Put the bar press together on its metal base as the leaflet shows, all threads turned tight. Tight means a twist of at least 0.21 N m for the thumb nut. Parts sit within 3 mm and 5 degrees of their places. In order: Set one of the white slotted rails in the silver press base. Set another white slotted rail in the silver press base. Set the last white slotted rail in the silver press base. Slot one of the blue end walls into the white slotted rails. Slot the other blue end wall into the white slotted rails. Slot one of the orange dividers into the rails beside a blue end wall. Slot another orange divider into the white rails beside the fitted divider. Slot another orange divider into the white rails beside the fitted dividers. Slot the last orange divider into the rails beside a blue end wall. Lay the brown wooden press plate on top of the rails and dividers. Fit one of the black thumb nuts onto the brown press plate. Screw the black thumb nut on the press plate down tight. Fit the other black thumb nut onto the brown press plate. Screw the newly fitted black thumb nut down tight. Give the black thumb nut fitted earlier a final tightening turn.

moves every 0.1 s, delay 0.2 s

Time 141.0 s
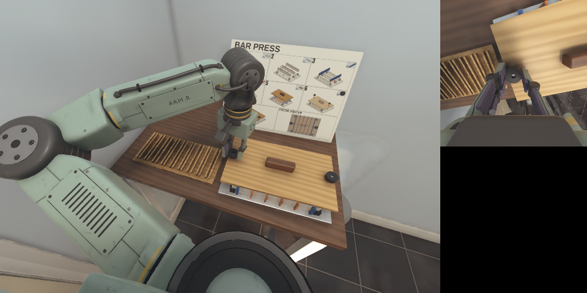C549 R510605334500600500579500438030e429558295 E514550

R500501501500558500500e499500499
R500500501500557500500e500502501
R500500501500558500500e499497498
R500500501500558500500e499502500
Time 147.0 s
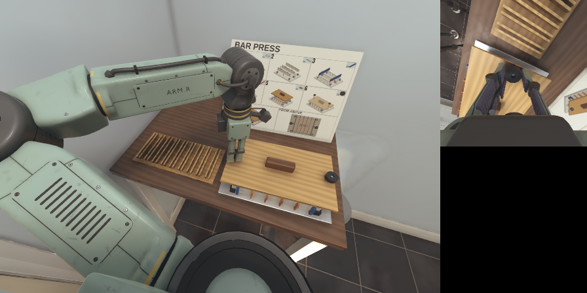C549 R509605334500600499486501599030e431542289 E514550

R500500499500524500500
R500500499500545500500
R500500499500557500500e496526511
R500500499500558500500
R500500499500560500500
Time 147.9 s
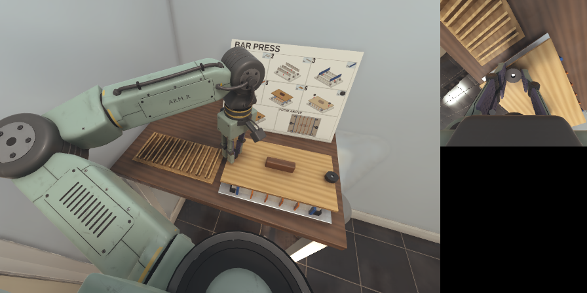C549 R510604334500600500590500544030e429558296 E514550

R499500500500558500500e500496498
R499500500500559500500e500499499
R500500500500559500500e500498499
R500500501500559500500e500505502
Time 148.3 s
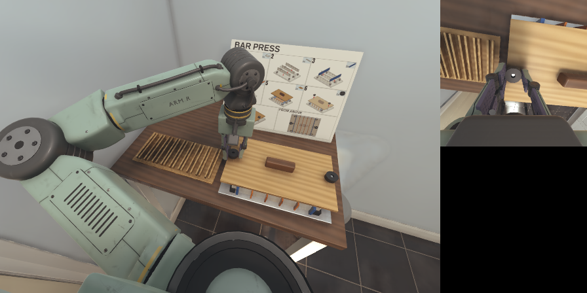C549 R510605334500600500596500472030e429558296 E514550

R500500501500559500500e499499499
R500500501500559500500e500503501
R500500501500558500500e500501500
R500500501500558500500e499502500
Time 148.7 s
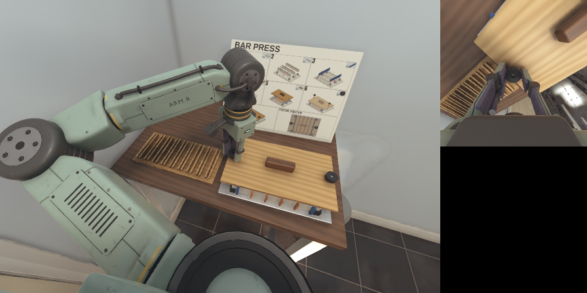C549 R510605334500600500534500406030e429559296 E514550

R500500501500558500500e498498498
R500500501500560500500e499499499
R501500501500559500500e500504502
R501500501500560500500e499501500
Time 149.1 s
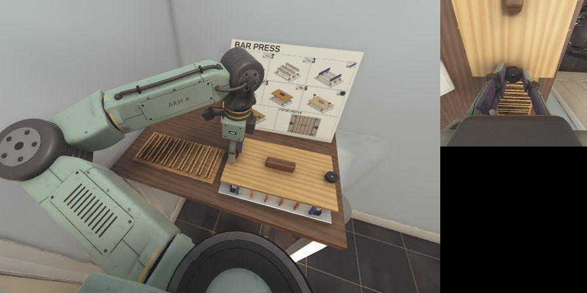C549 R509605334500600500454500411030e429559295 E514550

R501500501500559500500e499501500
R501500501500558500500e500499500
R501500500500559500500e500505502
R501500500500558500500e500499500
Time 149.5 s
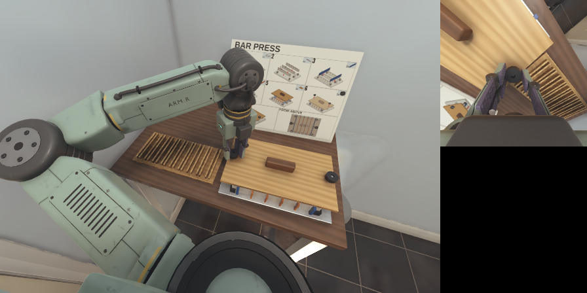C549 R509605334500600500403500475030e429560296 E514550

R501500500500559500500e500502501
R501500500500560500500e501511505
R501500500499556500500e501518508
R501500500499535500500
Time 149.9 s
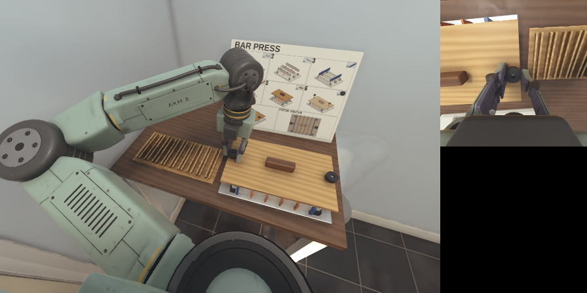C549 R509605334500600500411500546030e429560296 E514550

hold
R501500499500502499500
hold
hold
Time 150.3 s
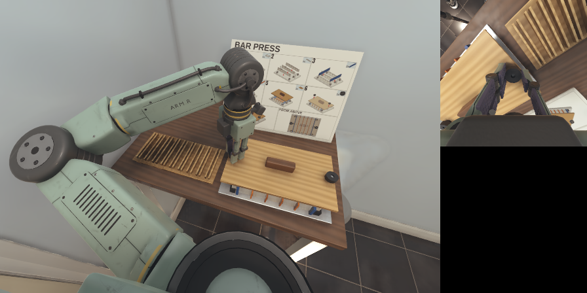C549 R509605334500600500447500585030e429565298 E514550

R501500499500500500510
R501500499500500500508
hold
hold
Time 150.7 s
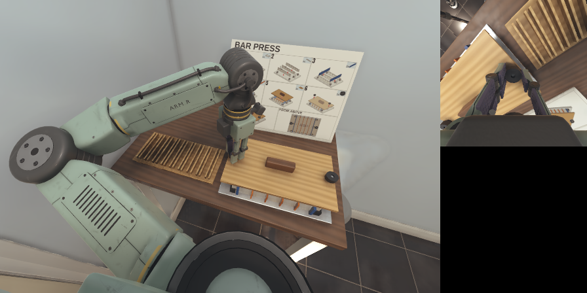C549 R510605334500600500447500585033e429565298 E514550

R499500501499496500500
R499500500500477500500
R500500500500455500500e498484493
R500500500500443500500e499475490
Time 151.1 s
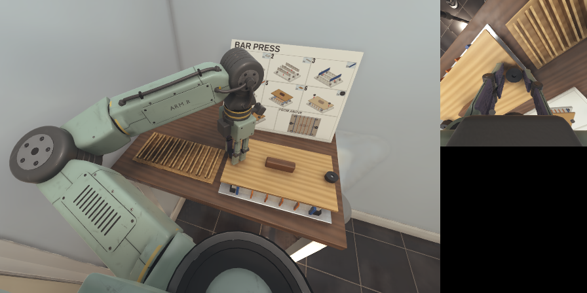C549 R510605334500600499443501582038e429564298 E514550

R500500500500441500500
R500500500500442500500e500476490
R500500500500442499500
R500500500500441500500e502473488
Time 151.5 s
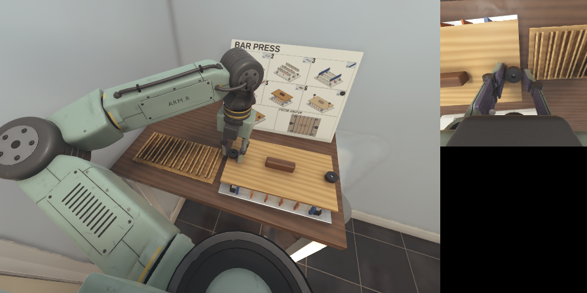C549 R510605334500600500402500518038e429554294 E514550

R500500500500442500500e502483493
R500499500500441500500e502490496
R500500500501442500500e500500500
R500500500500442500500e500498499
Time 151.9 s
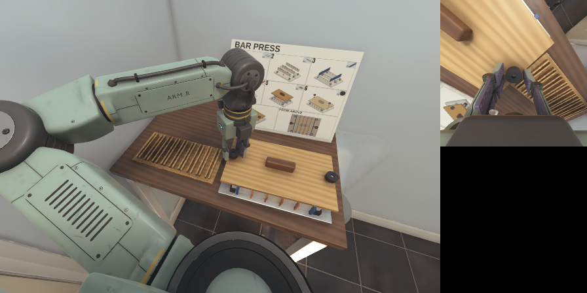C549 R510605334500600500415500447038e430547291 E514550

R500500500500442500500e500499500
R500500500500441500500e501496499
R500500500500440500500e500504502
R500500500500441500500
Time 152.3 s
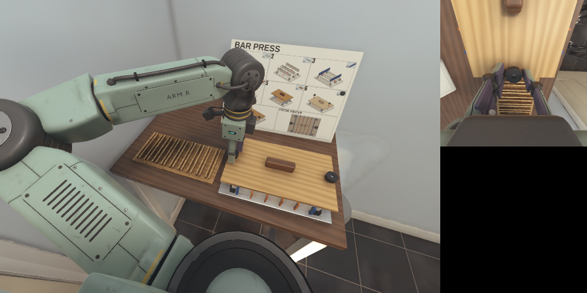C549 R509605334500600500492500400038e430546291 E514550

R500500500500442500500e500501501
R500500500500442500500e500501501
R500500500500441500500e499504502
R500500500500441500500e501498500
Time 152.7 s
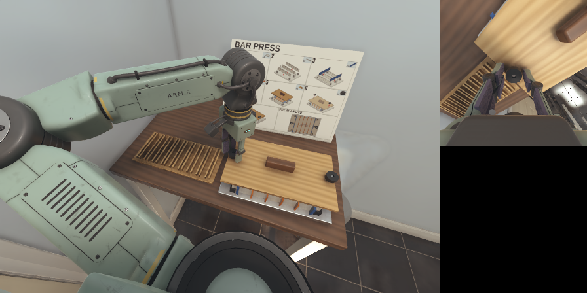C549 R510605334499600500569501427038e430547291 E514550

R500500500500441500500e500501501
R500500500500441500500e500498499
R500500500500442500500e500500500
R500500500500441500500e499503501
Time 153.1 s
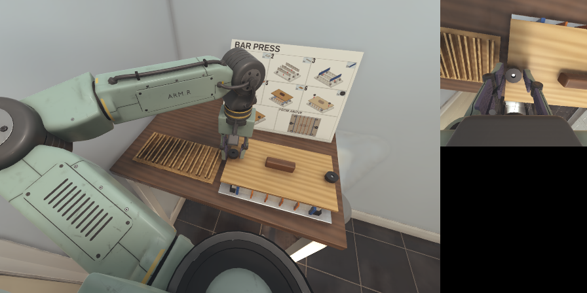C549 R509605334499600500600501493038e430547291 E514550

R500500500500441500500e499501500
R500500500500442500500e500500500
R500500500500442500500e500498498
R500500500500442500500
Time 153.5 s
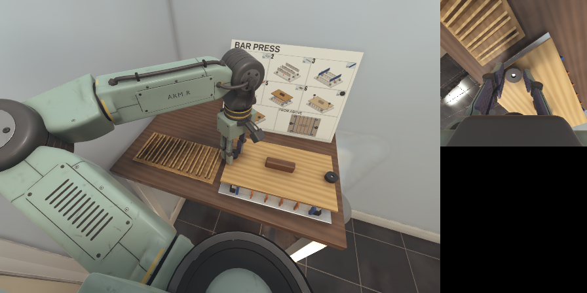C549 R510605334500600499572501569038e430547291 E514550

R500500500500444500500
R500499500500465500500
R500500500500487500500
hold
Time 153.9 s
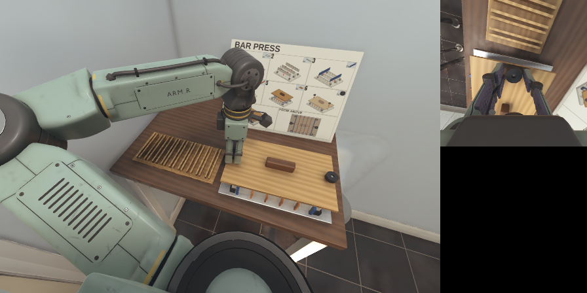C549 R510605334500600499492501600038e431541289 E514550

R500500500500500500486
hold
hold
hold
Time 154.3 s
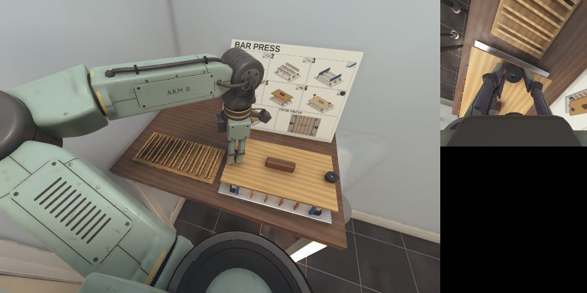C549 R510605334500600499487501599036e431541289 E514550

hold
hold
R500500500500504500500
R500500500500523500500
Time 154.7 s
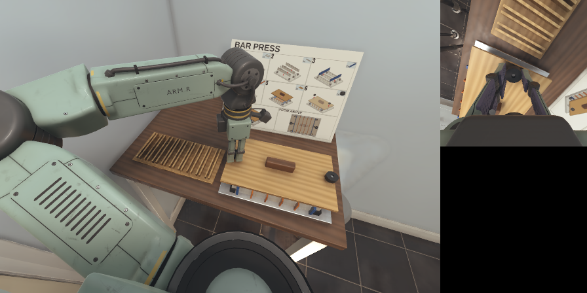C549 R510605334500600499487501599029e431541289 E514550

R500500500500545500500e496520509
R500500500500556500500
R500500500500558500500
R500500500500559500500e497525510
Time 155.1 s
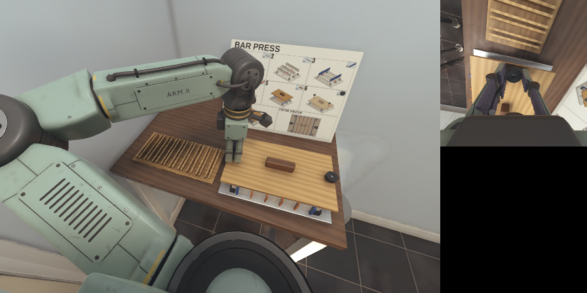C549 R510605334500600499528501596029e430548292 E514550

R500500500500559500500
R500500500500559500500e499521508
R500500500500558500500e499507502
R500500500500559500500e500503501
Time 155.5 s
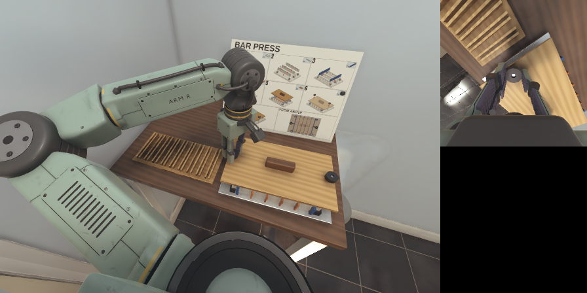C549 R510605334499600500590501543029e429558296 E514550

R500500500500560500500e500496498
R500500500500560500500e500501500
R500500500500558500500e500500500
R500500500500559500500e500503501
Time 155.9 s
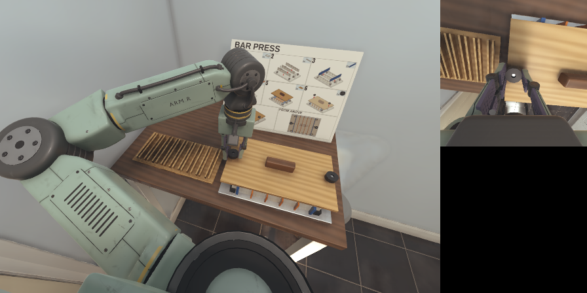C549 R510605334499600500593501463029e429558295 E514550

R500500500500558500500e500504501
R500500500500559500500e500502500
R500500500500558500500e500499499
R500500500500559500500e500496498
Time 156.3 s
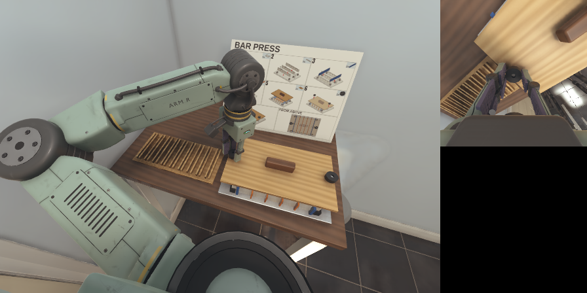C549 R509605334500600501534501406029e429560296 E514550

R500500500500559500500e500504501
R501500500500558500500e500500500
R501500500500559500500e500502501
R500500500500559500500e500496498
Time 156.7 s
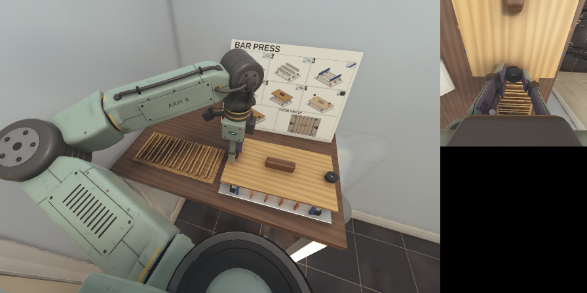C549 R509605334500600501463501407029e429560295 E514550

R500500500500560500500e501502501
R500500500500559500500e500501500
R500500500500559500500e501501501
R500500500500559500500e501498500
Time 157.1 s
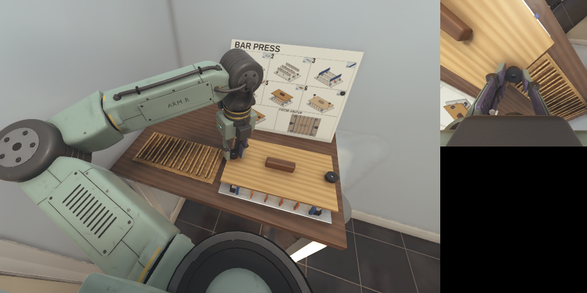C549 R509605334501600501403501475029e429560295 E514550

R500500500500558500500e501498500
R500500500500558500500
R500500500500555500500e502515507
R500500500500535500500
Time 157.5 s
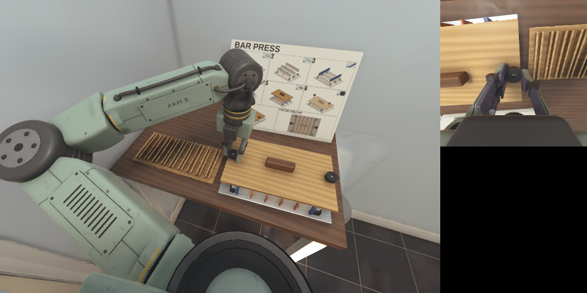C549 R510605334501600500417501556029e429561296 E514550

R500500500500514500500
hold
hold
R500500500500500500510
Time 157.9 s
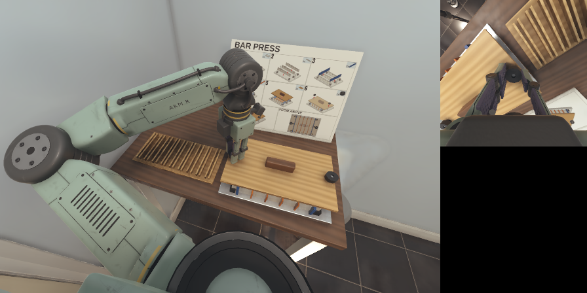C549 R510605334501600500447501585029e429564297 E514550

R500500500500500500509
hold
hold
R500500500500496500500
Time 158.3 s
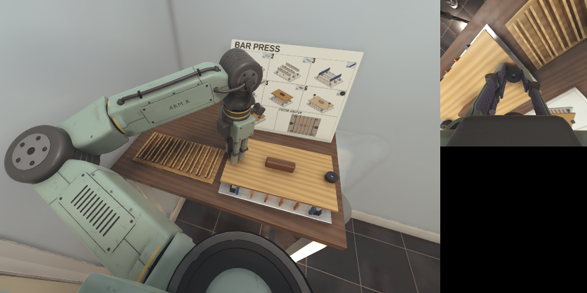C549 R510605334501600500447501585037e429564297 E514550

R500500500500477500500
R500500500500456500500e500483494
R500500500500443500500
R500500500500441500500e501474490
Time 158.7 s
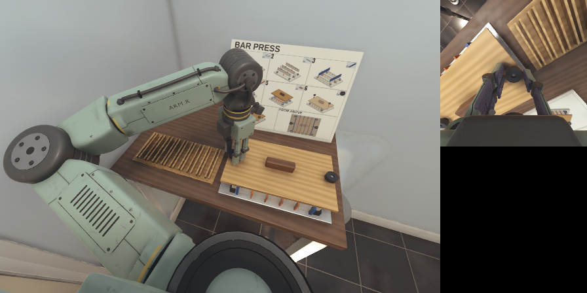C549 R510605334501600500431501572038e429561296 E514550

R500500500500441500500
R500500500500441500500e502473489
R500500500500442500500
R500500500500441500500e502487495
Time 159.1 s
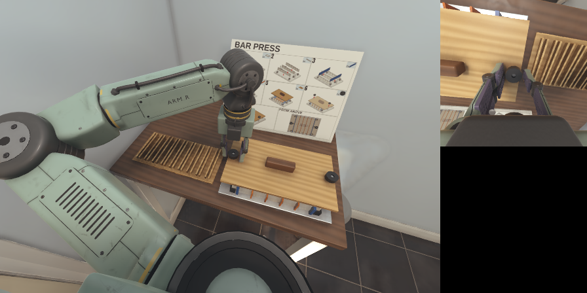C549 R510605334500600500400500507038e429553293 E514550

R500500500500441500500
R500500500500441499500e499501499
R500499500500442500500e499501500
R500500500500441500500e499504502
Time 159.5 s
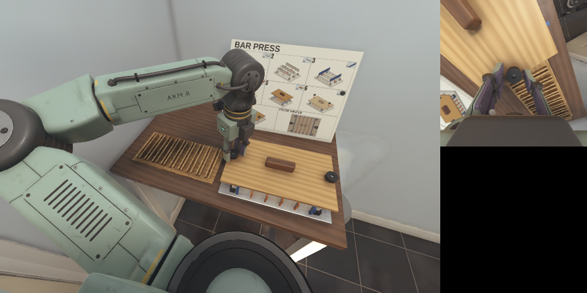C549 R510605334500600500435500424038e430546290 E514550

R500500500500441500500e501498500
R500500500500441500500e500500500
R500500500500442500500e500503502
R500500500500441500500e500501501
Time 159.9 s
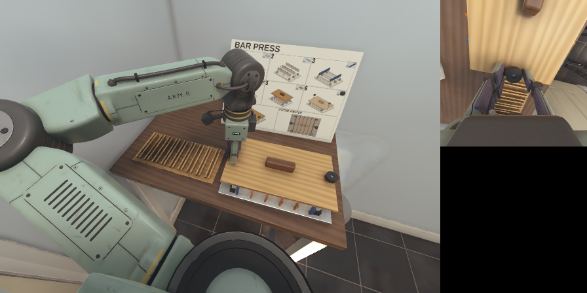C549 R510605334500600501513501401038e430547291 E514550

R500500500500442500500e500500501
R500500500500441500500e501498500
R500500500500441500500e500500500
R500500500500441500500e501497499
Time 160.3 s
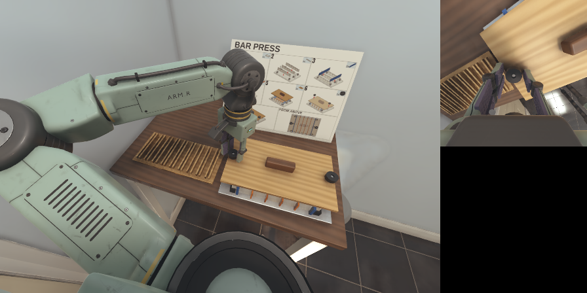C549 R510605334500600500582500443038e430547291 E514550

R500500500500442500500e499504502
R500500500500440500500
R500500500500441500500e499503501
R500500500500442500500
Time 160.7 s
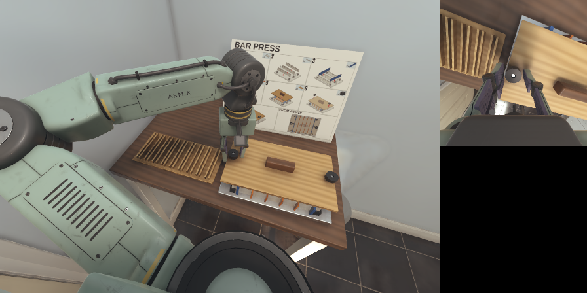C549 R510605334500600500597501524038e430547291 E514550

R500500500500441500500e499503500
R500500500500442500500
R500500500500441500500
R500500500500445500500e503485493
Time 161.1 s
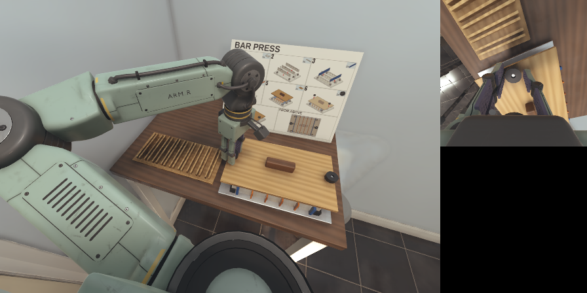C549 R510605334500600499548501588038e431546291 E514550

R500500500500464500500
R500500500
R500500500500498500500
R500500500500500500486
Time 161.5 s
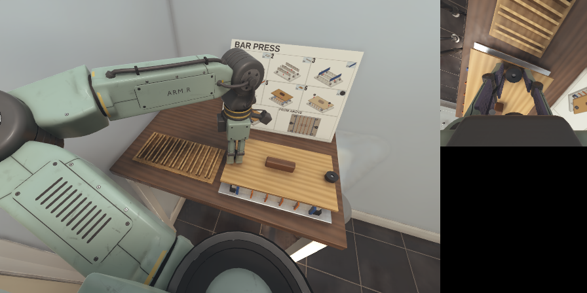C549 R510605334500600499487501599038e432541289 E514550

R500500500
hold
hold
hold
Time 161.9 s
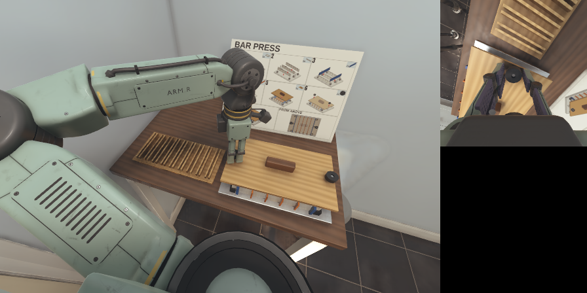C549 R510605334500600499487501599030e432541289 E514550

hold
R500500499500504500494
R500500499500523500500
R500500499500545500500
R500500499500557500500
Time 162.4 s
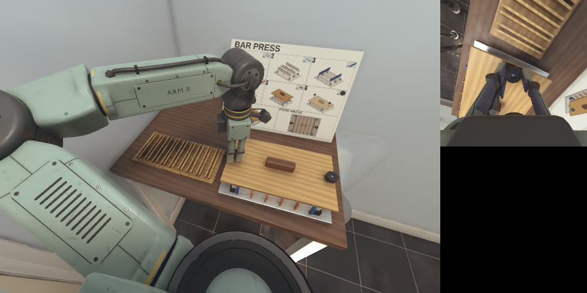C549 R510605334500600499488501599030e431542289 E514550

R500500499500558500500
R500500499500559500500e498524510
R500500499500561500500
R499500500500559500500e499517506
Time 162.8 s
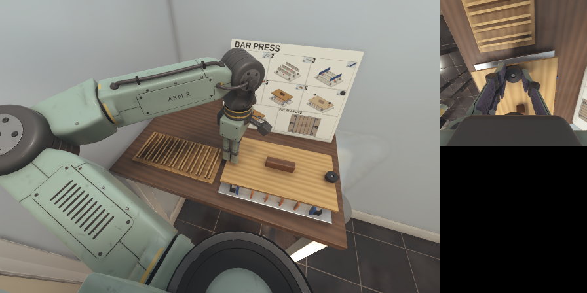C549 R510605334500600500564500577030e429554294 E514550

R499500500499560500500e500505502
R499500500500560500500e501502501
R499500500500560500500e500498499
R499500500500559500500e500504501
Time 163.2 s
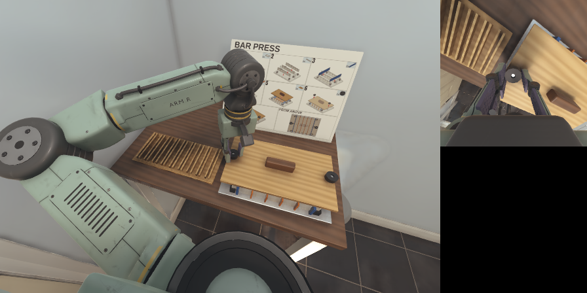C549 R510605334500600500600500504030e429559296 E514550

R499500500500558500500e500499499
R500500501500558500500e500503501
R500500501500559500500e500500500
R500500501500558500500e500500500
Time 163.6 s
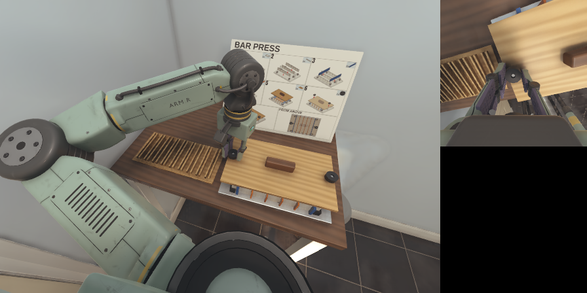C549 R510605334500600500569500428030e429559296 E514550

R500500501500559500500e499497498
R500500501500560500500e499499499
R500500501500559500500e499504501
R500500501500558500500e500500500
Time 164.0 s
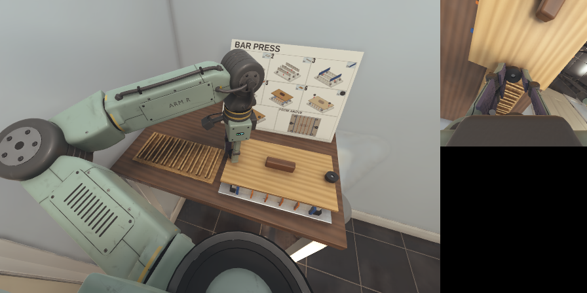C549 R509605334500600500493500400030e429559295 E514550

R501500501500559500500e500505502
R501500501500559500500e500500500
R501500501500559500500e500502501
R501500500500558500500e499496498
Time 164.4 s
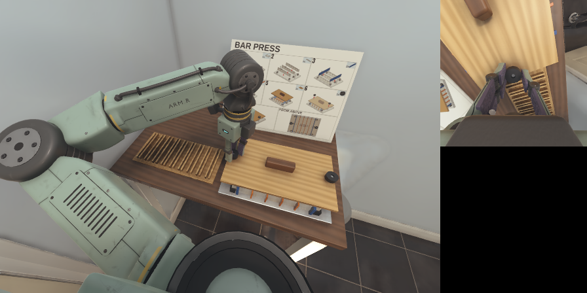C549 R509605334500600500421500439030e429560296 E514550

R501500500500559500500e500502501
R501500500500558500500e500500500
R501500500499560500500e501501502
R501500500499559500500e501507504
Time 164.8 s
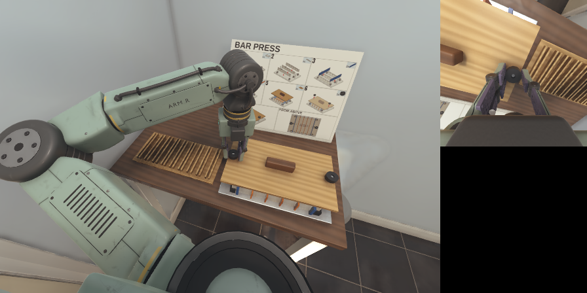C549 R509606334500600501401500517030e429560296 E514550

R501500500500555500500
R501500499500536499500
hold
hold
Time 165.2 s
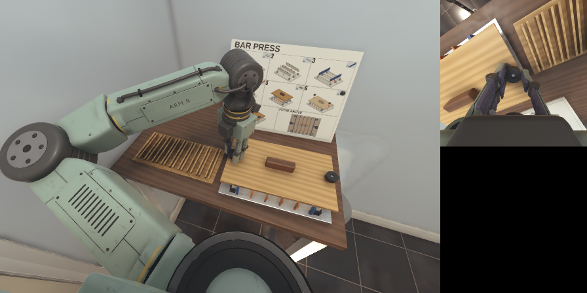C549 R509605334500600500437500578030e429563297 E514550

hold
R501500499499500500510
R501500499499500500508
hold
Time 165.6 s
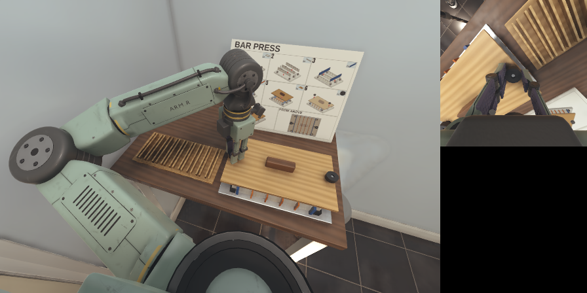C549 R510605334500600500447500585030e429565298 E514550

hold
R499500501500487500500e499493497
R499500501500465500500
R500499500500449500500e498479491
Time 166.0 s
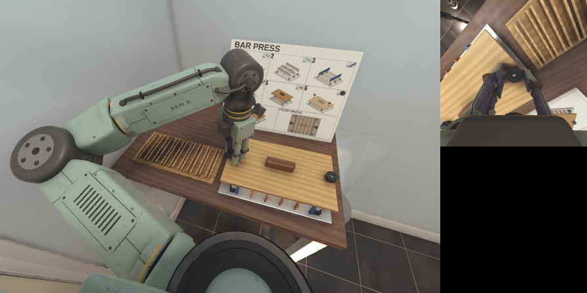C549 R510605334500600499446501584038e430565298 E514550

R500500499500443500500e499477490
R500500500500442500500e500474489
R500500500501442500500
R500499500500442500500e501475489
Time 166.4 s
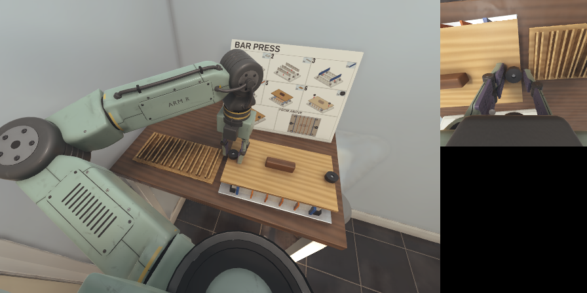C549 R510606334500600500402500519038e429555294 E514550

R500500500500442500500
R500500500500443500500e501490496
R500500500500441500500
R500500500500441500500e500500500
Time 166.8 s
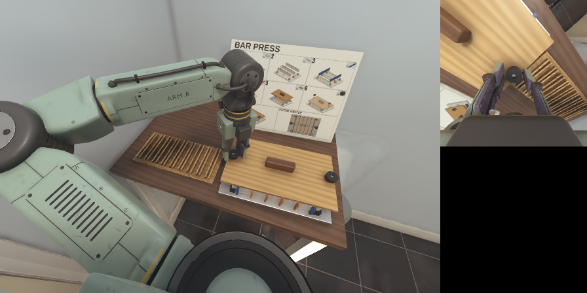C549 R510606334500600500414500450038e430548291 E514550

R500500500500443500500
R500500500501443500500e499503501
R499499500500442500500e500504502
R500500500500443500500e500504502
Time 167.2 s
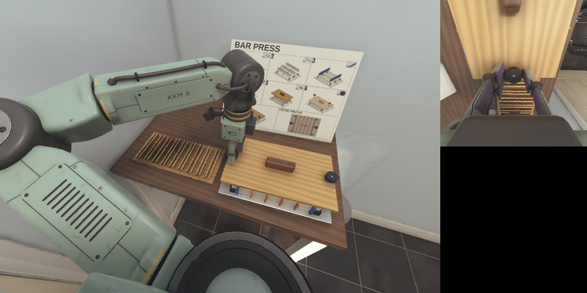C549 R509606334500600501490501401038e430546290 E514550

R500500500500442500500e501500501
R500500500500443500500e500499500
R500500500500442500500e500499500
R500501500500443500500e501500501
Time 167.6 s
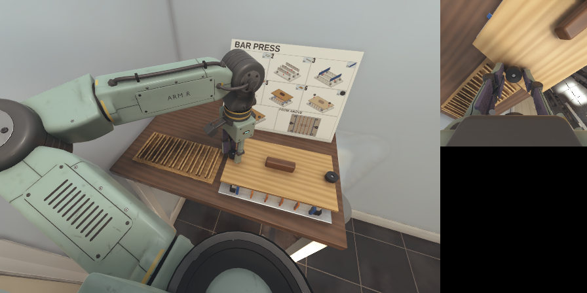C549 R509605334499600500558501418038e430547291 E514550

R500500500500443500500e501499500
R500500500500455500500e499504502
R500500500500475500500
hold
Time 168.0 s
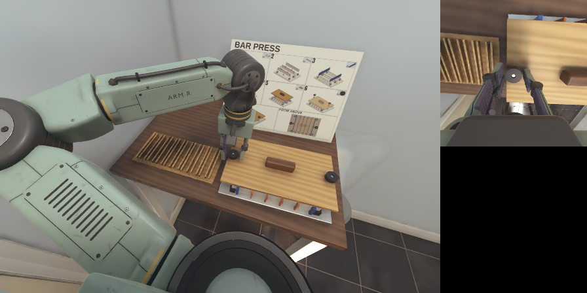C549 R509605334499600500599501485038e430547291 E514550

R500500500
R500500500500501500482
hold
R500500500
